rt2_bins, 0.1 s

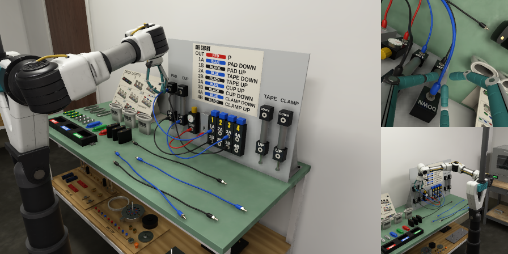R 691 140 281, 25 0 -97, -2 100 0, 21, tips 0 -19 199, 15 9 199, -12 7 200. Base. Camera -223 -933 668, 67 63 -38, 69 -72 1

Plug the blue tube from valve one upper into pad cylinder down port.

0 129 127 128 128 128 128 237 128 129 128 128 128 128 129 127 128 128 128 128
